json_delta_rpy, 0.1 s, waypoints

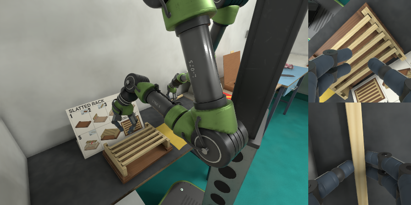R 493 -483 37, 0 0 -100, -99 15 0, 11, tips 0 -15 144, 12 14 146, -12 13 146. L 308 217 271, -1 0 -100, 87 50 -1, 22, tips 0 20 145, 12 -19 146, -12 -19 146. Base. Camera -137 575 734, 53 -68 -51, -80 -61 -2

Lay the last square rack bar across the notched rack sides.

{"right": {"position": {"x": -8.7, "y": 12.4, "z": 91.8}, "rotation": {"roll": -0.2, "pitch": -0.2, "yaw": -0.1}, "grip": 0.00, "thumb": {"thumb_x": 0.0, "thumb_y": 11.5, "thumb_z": -4.8}, "index": {"index_x": 0.0, "index_y": -10.0, "index_z": -3.9}, "middle": {"middle_x": 0.0, "middle_y": -9.0, "middle_z": -3.5}}, "left": {"position": {"x": -0.5, "y": 1.1, "z": -0.1}, "rotation": {"roll": 0.0, "pitch": -0.1, "yaw": 0.0}, "thumb": {"thumb_x": 0.0, "thumb_y": -0.2, "thumb_z": -0.3}, "index": {"index_x": 0.0, "index_y": 0.5, "index_z": -0.1}, "middle": {"middle_x": 0.0, "middle_y": 0.5, "middle_z": -0.1}}, "base": {"forward": -0.1, "left": -0.5, "turn_left": 0.0}}
